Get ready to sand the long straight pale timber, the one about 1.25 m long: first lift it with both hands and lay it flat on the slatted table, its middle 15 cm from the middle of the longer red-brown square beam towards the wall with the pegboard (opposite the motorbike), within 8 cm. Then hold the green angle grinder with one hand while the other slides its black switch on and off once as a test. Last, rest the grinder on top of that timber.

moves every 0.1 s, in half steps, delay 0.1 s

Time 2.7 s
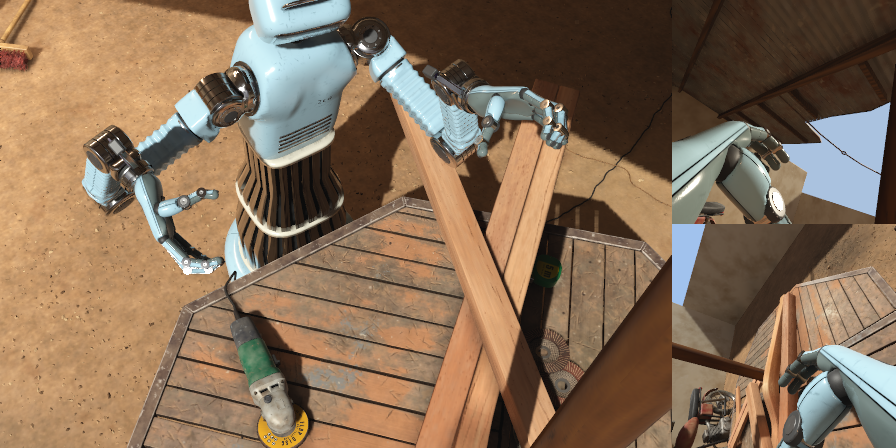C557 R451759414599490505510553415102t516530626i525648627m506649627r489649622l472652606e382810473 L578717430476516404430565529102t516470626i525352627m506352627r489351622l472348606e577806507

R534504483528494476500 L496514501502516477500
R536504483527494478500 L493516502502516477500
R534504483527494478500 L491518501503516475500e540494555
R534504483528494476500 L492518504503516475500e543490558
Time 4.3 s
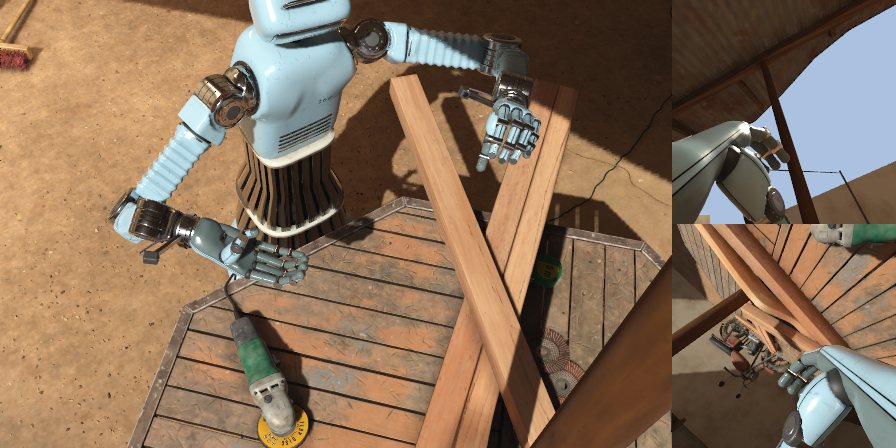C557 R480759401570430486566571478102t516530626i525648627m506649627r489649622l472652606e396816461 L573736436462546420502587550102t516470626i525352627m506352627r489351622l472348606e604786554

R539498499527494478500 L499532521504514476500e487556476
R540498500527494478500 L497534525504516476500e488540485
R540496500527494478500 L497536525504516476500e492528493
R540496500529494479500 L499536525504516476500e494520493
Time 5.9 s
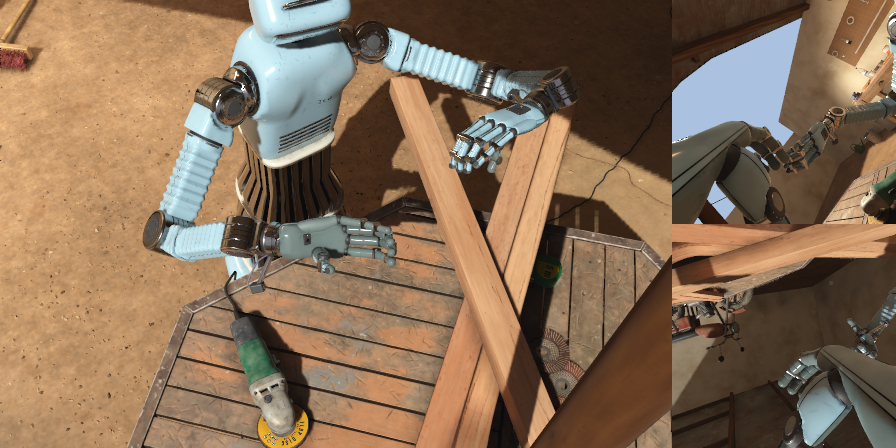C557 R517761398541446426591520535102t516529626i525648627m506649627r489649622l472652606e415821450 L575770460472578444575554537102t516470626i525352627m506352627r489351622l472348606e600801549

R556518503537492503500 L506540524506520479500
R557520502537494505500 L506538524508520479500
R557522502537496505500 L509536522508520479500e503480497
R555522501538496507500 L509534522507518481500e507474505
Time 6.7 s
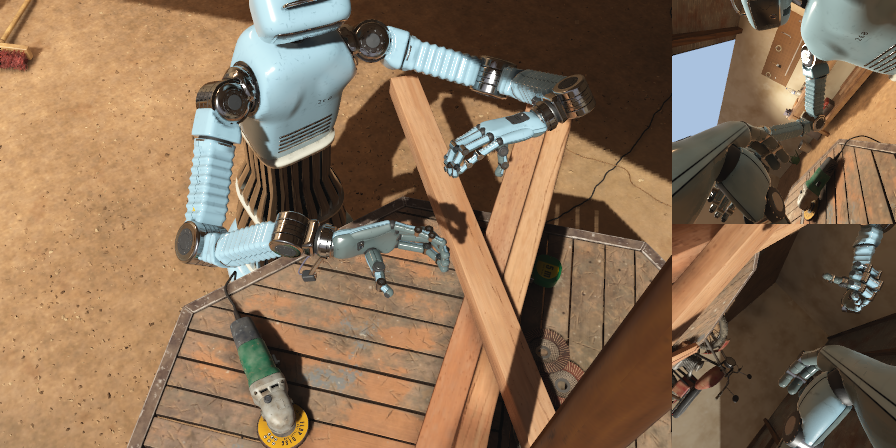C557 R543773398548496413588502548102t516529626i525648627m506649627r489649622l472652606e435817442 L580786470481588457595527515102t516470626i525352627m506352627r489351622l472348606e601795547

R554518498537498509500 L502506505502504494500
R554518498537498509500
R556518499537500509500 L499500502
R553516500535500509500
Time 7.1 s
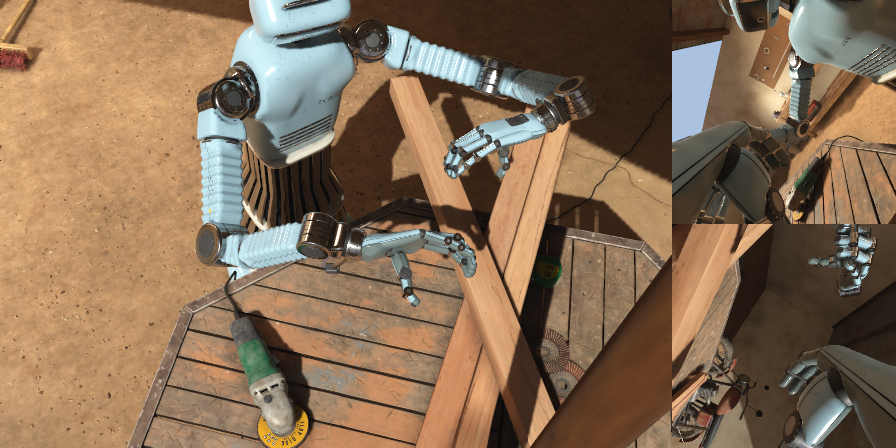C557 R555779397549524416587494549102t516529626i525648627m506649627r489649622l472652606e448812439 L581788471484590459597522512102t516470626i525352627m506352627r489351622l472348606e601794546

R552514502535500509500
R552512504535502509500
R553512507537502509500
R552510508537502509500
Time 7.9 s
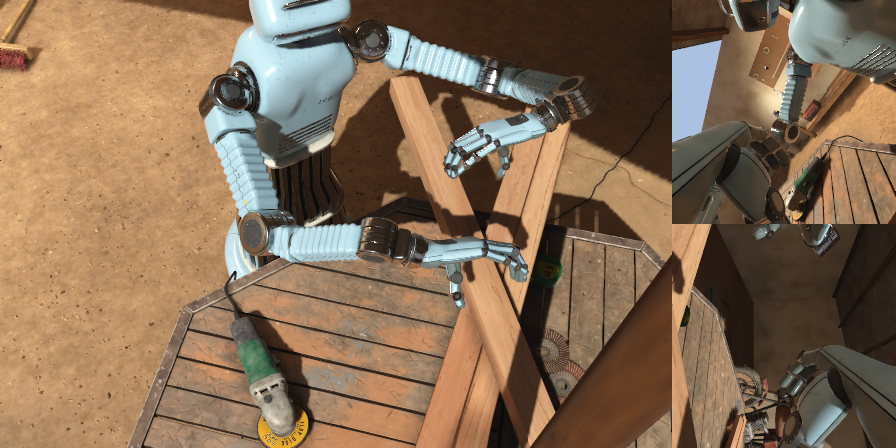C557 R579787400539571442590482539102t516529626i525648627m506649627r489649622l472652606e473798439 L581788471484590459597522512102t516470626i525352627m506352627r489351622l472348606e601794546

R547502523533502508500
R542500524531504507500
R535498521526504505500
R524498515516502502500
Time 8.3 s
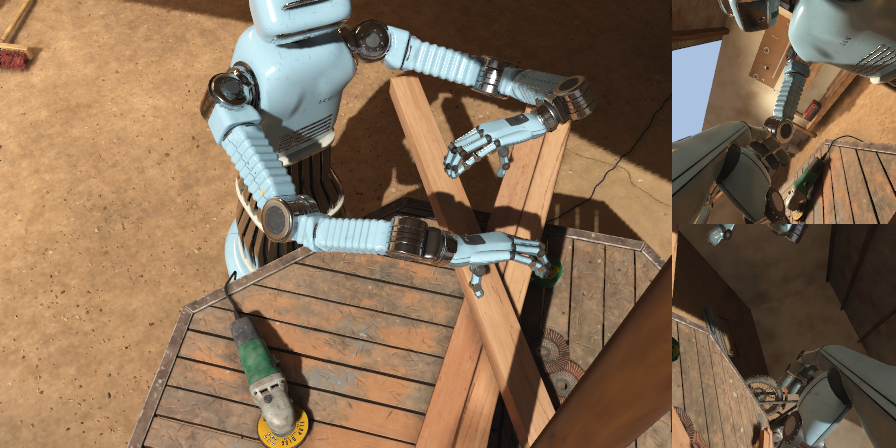C557 R589788406533586462592479532102t516529626i525648627m506649627r489649622l472652606e484789442 L581788471484590459597522512102t516470626i525352627m506352627r489351622l472348606e601794546

R514498509510500502500
hold
R499498502
hold
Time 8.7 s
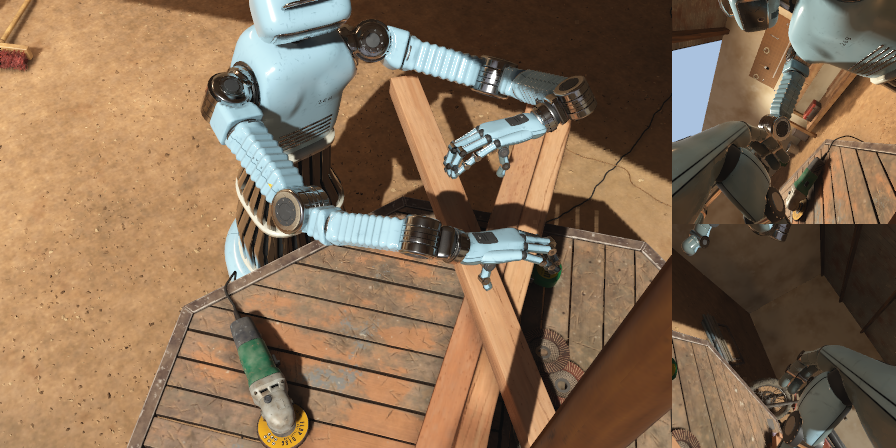C557 R593788409531590470593478529102t516529626i525648627m506649627r489649622l472652606e488786444 L581788472484590459597522512102t516470626i525352627m506352627r489351622l472348606e601794546

hold
hold
hold
Le505486510
Le510466525
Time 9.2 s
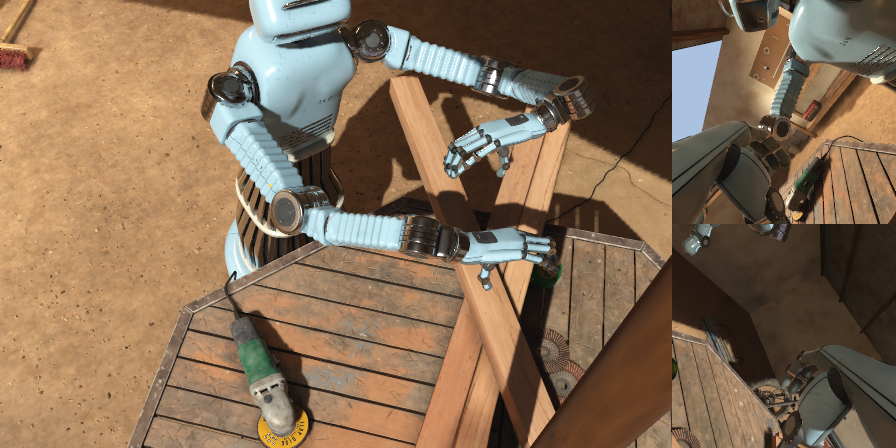C557 R593788409531590470593478529102t516529626i525648627m506649627r489649622l472652606e488786444 L581788471484590459597523511102t516470626i525352627m506352627r489351622l472348606e601794546

Le511458529
L500500500500500500500e509454529
L498500499e507452526
Le504454523
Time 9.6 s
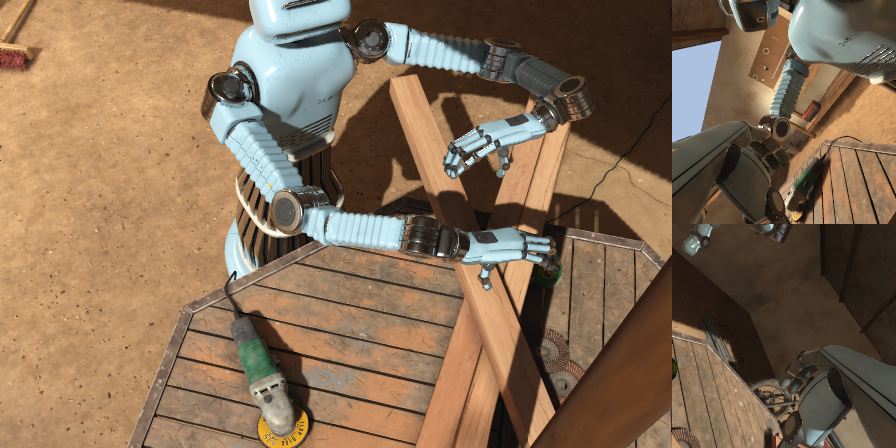C557 R593788409531590470593478529102t516529626i525648627m506649627r489649622l472652606e488786444 L581788471484590459597522511102t516470626i525352627m506352627r489351622l472348606e603786552

Le503452522
Le501462515
hold
hold
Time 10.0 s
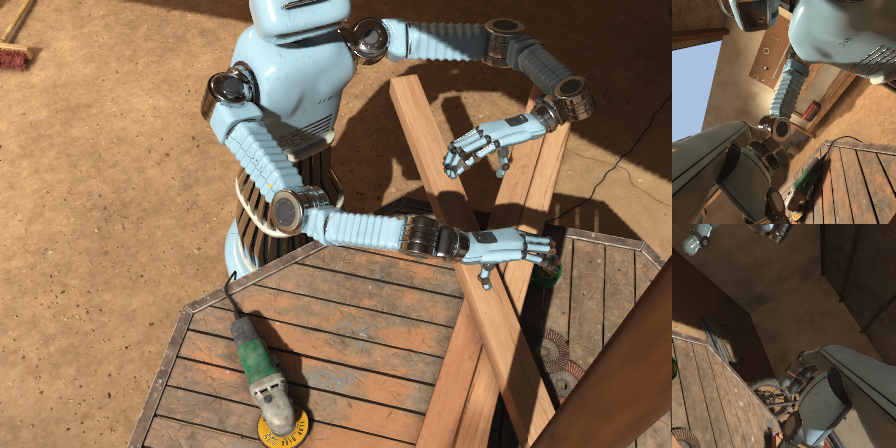C557 R593788409531590470593478529102t516529626i525648627m506649627r489649622l472652606e488786444 L580788471484590459597522511102t516470626i525352627m506352627r489351622l472348606e604776556

L499500502
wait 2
R500498500
Re483484488
Re470472478
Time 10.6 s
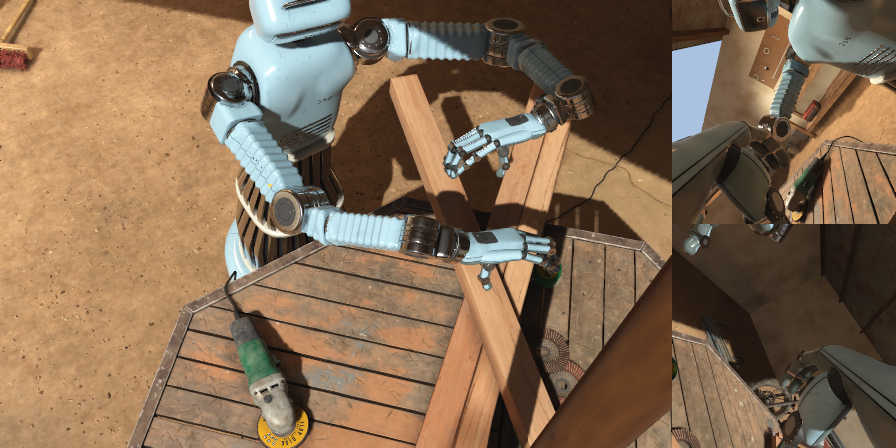C557 R593788409531590470593478529102t516529626i525648627m506649627r489649622l472652606e488786444 L580788472484590459597522511102t516470626i525352627m506352627r489351622l472348606e604776556

Re467466479
Re472460483
Re477460487
Re478460490 L500500500
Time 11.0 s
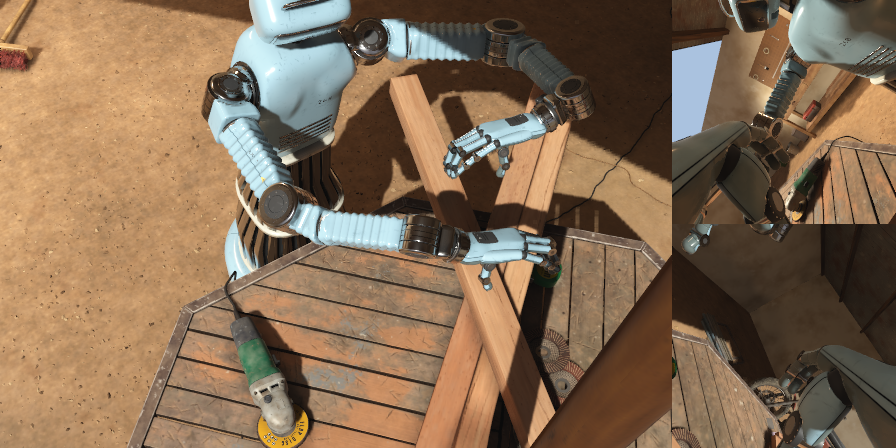C557 R593788409531590469593478529102t516529626i525648627m506649627r489649622l472652606e482778439 L580788471484590459597522511102t516470626i525352627m506352627r489351622l472348606e604776556

Re481458493
Re486458497
R497496501e487456500
Re493456502
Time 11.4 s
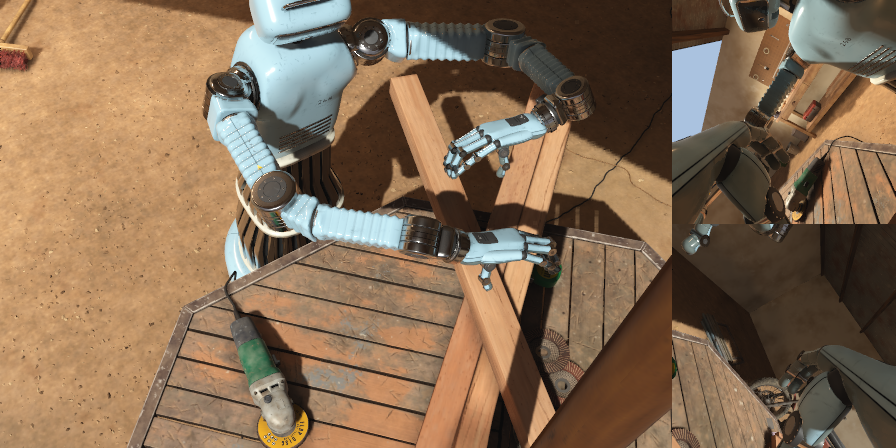C557 R593789409531590470593478529102t516529626i525648627m506649627r489649622l472652606e478769438 L581788471484590459597522511102t516470626i525352627m506352627r489351622l472348606e604776556

Re494462504
Re498464506
Re499464508
Re502460511
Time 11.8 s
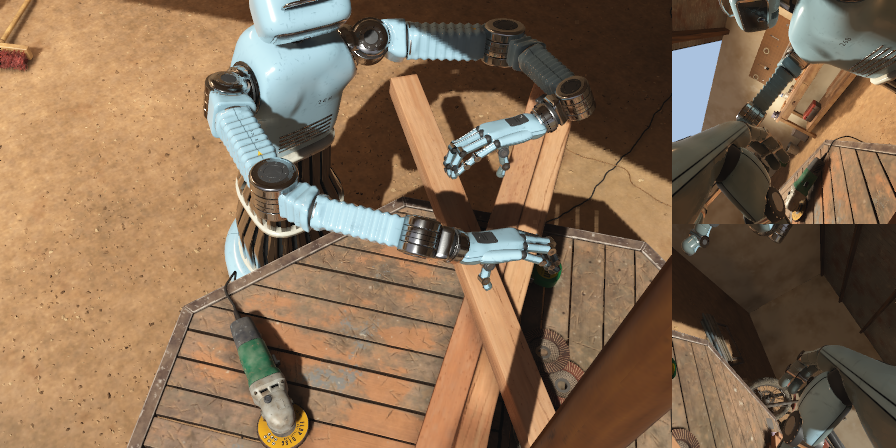C557 R593789409531590470593478529102t516529626i525648627m506649627r489649622l472652606e477761439 L581788471484590459597522511102t516470626i525352627m506352627r489351622l472348606e604776556

Re504464512
Re506466513
Re507470511
Re510472514 Le500498500
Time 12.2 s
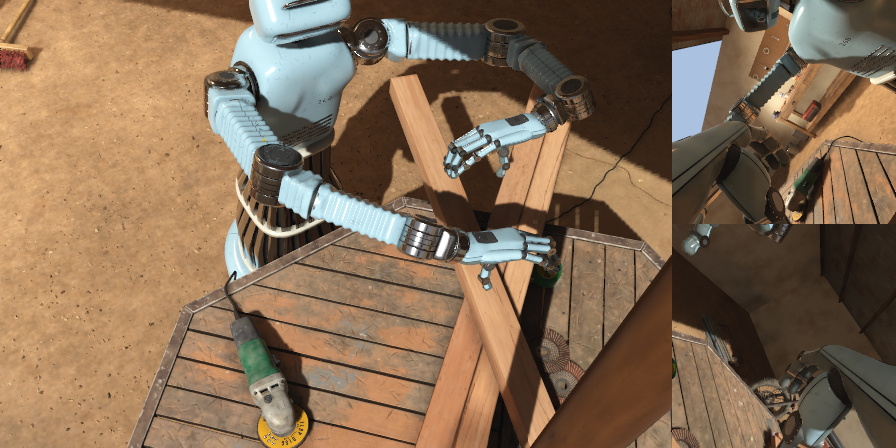C557 R592788409531590470593478529102t516529626i525648627m506649627r489649622l472652606e478753441 L581788471484590459597522511102t516470626i525352627m506352627r489351622l472348606e604776556

Re511472517
Re515474516
R500498500e508482514
Re505490508
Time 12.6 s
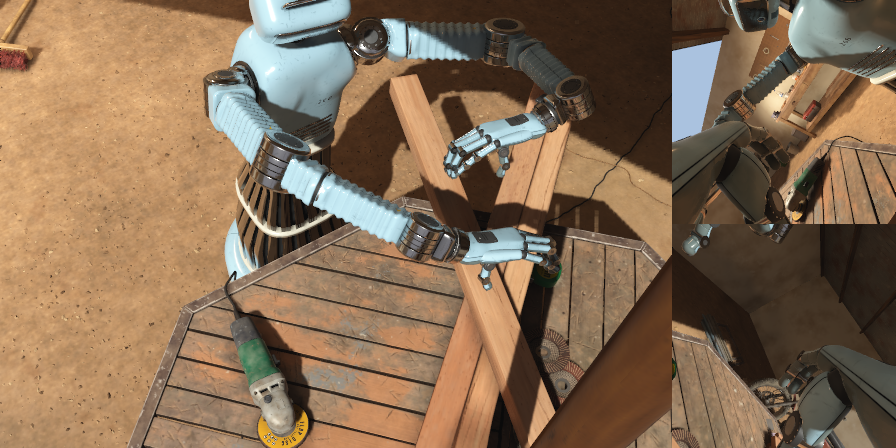C557 R593789409531590470593478530102t516529626i525648627m506649627r489649622l472652606e480747444 L581788471484590459597522511102t516470626i525352627m506352627r489351622l472348606e604776556

hold
hold
hold
hold
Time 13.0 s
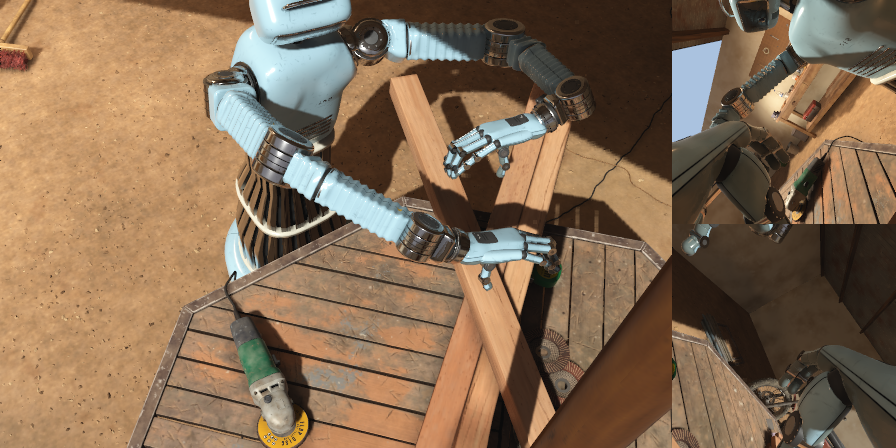C557 R593788409531590470593478529102t516529626i525648627m506649627r489649622l472652606e481746445 L581788471484590459597522511102t516470626i525352627m506352627r489351622l472348606e604776556

R500508500 L498508499e501518498
R501524498e496524488 L501522498502500501500e503556486
R501542498e492538482 L501538498e504588476
R501552498e491546478 L501550496e503602475
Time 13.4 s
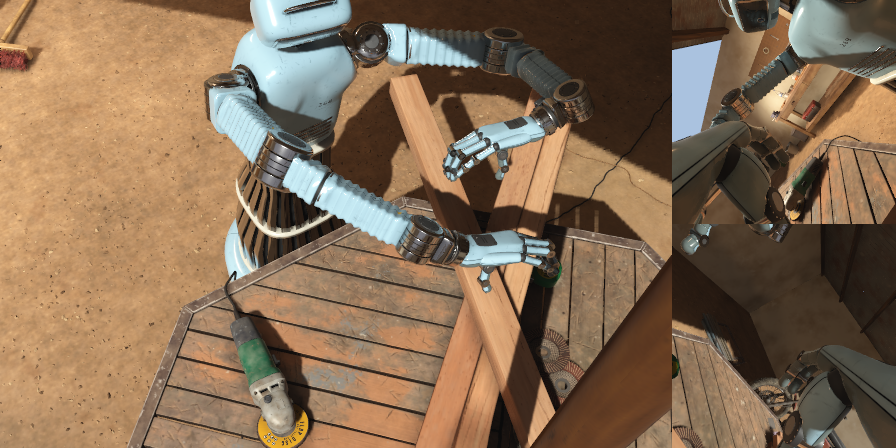C557 R593792409531590470593478529102t516529626i525648627m506649627r489649622l472652606e480748444 L581792471484590460597523512102t516470626i525352627m506352627r489351622l472348606e604782555

R501554498e491548478 L501556498e501602475
R500552500e492542480 L500552500e499590478
R498542499503500499500e494536483 L500542500e501574481
R497534501e493530485 L497534501e502564482
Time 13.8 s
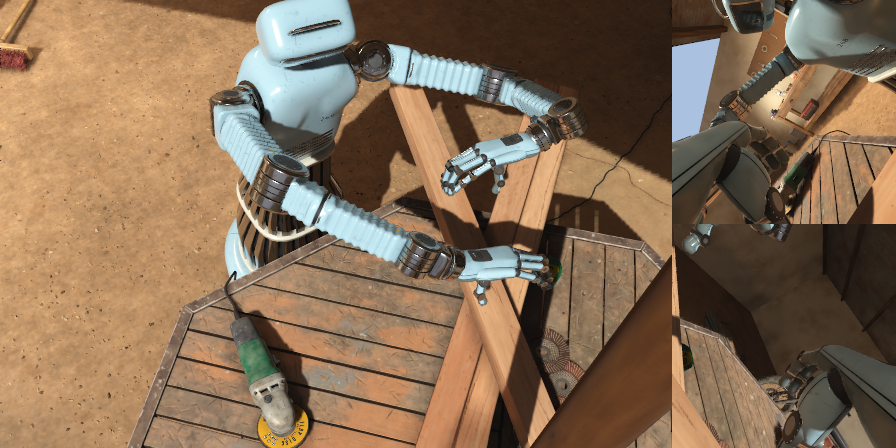C557 R593805408531590470593478529102t516529626i525648627m506649627r489649622l472652606e479758440 L581804471484590460597523512102t516470626i525352627m506352627r489351622l472348606e605803550

R497534501500500500500e495530485 L497536501e502564482
R499538502e495532485 L497538501e502566482
R499534502e493530485 L497536501e502570477
R497526503e491524488 L497528503e501566473
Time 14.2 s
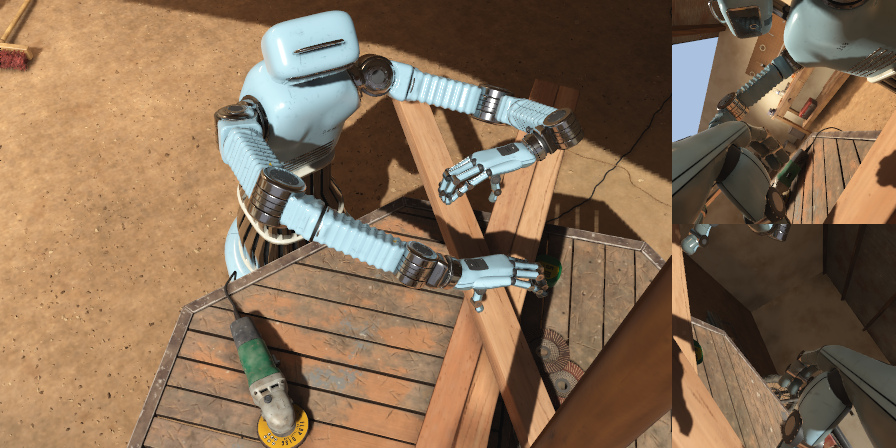C557 R593813408531590470593478529102t516529626i525648627m506649627r489649622l472652606e477765436 L581812471484590460597523512102t516470626i525352627m506352627r489351622l472348606e605818546

R497508503498500499500e494512493 Le500550472
R499496504 L497500503498500499500
hold
L499500502
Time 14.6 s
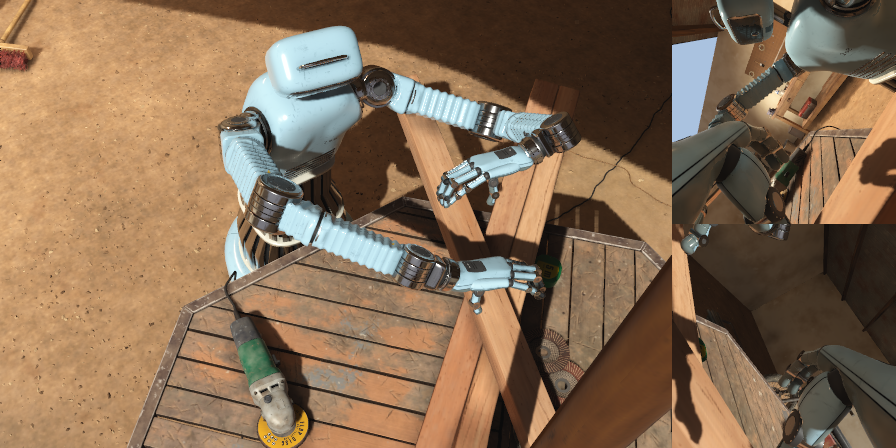C557 R593814409531590469593478529102t516529626i525648627m506649627r489649622l472652606e476768435 L580814471484590459597522512102t516470626i525352627m506352627r489351622l472348606e605828541

hold
hold
Le502492505
Le509472527
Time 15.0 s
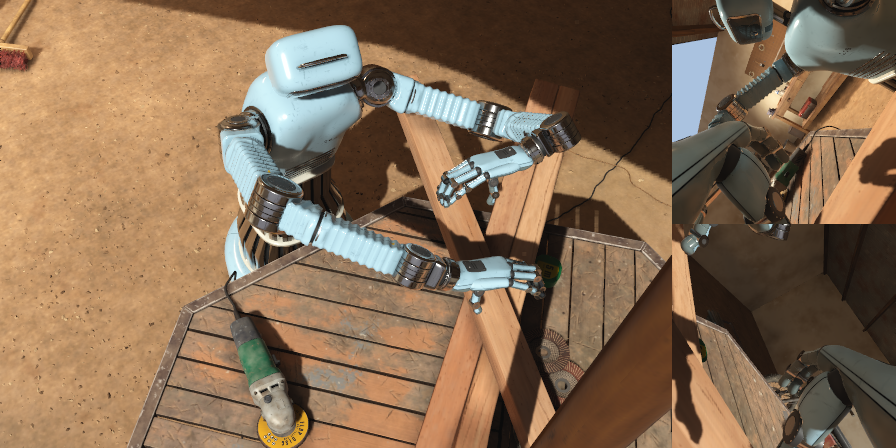C557 R593815409531590470593478529102t516529626i525648627m506649627r489649622l472652606e476768435 L580815471484590459597522512102t516470626i525352627m506352627r489351622l472348606e605828542

Le515454542
Le514446543
Le510442542
Le508440537
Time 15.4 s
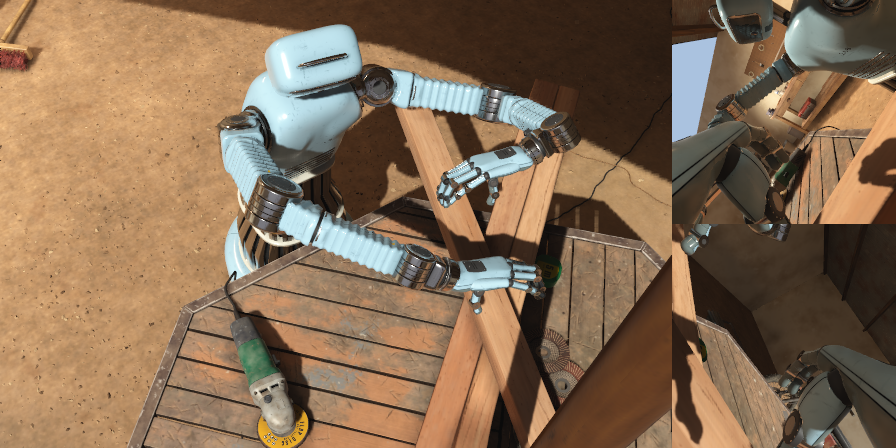C557 R593815409531590470593478529102t516529626i525648627m506649627r489649622l472652606e476768435 L580815471484590459597522512102t516470626i525352627m506352627r489351622l472348606e608819549

Le505442534
Le502460518
hold
hold
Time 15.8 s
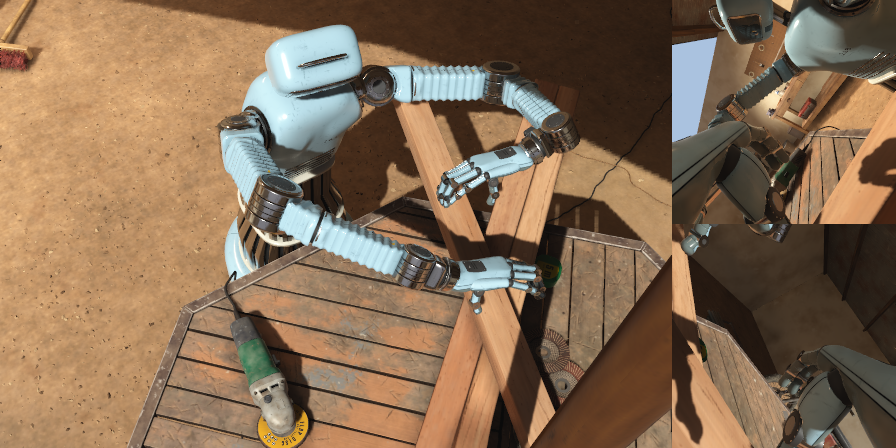C557 R593815409531590470593478529102t516529626i525648627m506649627r489649622l472652606e476768435 L581814471484590459597522511102t516470626i525352627m506352627r489351622l472348606e609808555

hold
hold
R501504492 L498506506
R504512478 L497514509
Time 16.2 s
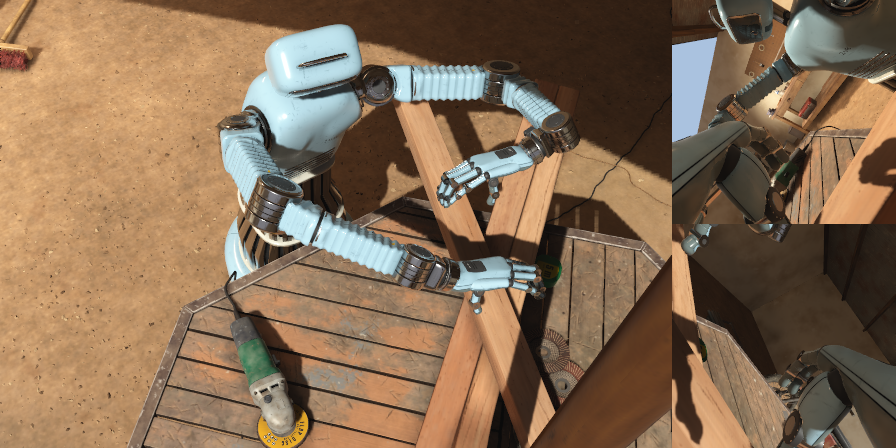C557 R593815409531590470593478529102t516529626i525648627m506649627r489649622l472652606e476768435 L580815471484590459597522512102t516470626i525352627m506352627r489351622l472348606e609808556

R506526460 L495524515
R509536446 L494532521e497520525
R511538440 L494536523502502501500
R512536443 L494536523
